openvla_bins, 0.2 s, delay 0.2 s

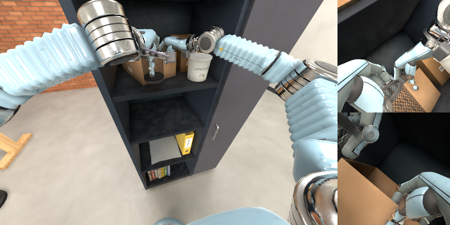R -22 -264 564, -27 51 82, -65 -73 24, 0, tips 17 77 124, 24 94 126, 6 94 126, -11 92 122, -27 95 105. L -56 -185 409, 4 42 91, -6 91 -42, 83, tips 16 -37 128, 25 -136 128, 6 -137 127, -11 -132 122, -27 -134 107. Camera 1579, 0 -75 -66

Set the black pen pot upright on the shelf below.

128 128 128 128 128 128 1 128 128 128 128 128 128 128 128 128 128 128 128 128 128 128 132 157 139 128 128 130 161 128 128 128 128 128 128 128 128 128 128 128 128 128 128 128
